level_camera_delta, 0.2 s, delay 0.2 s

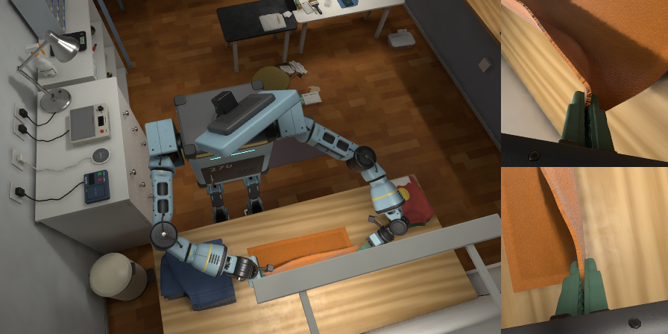R 42 1481 213, 39 92 1, 24 -9 -97, 3. L 471 1487 313, -61 71 -34, 66 70 28, 3. Base. Camera 2414, 0 90 44, 100 1 0

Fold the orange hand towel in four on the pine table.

R497505506495500499497 L500504508501498501498 B500500500
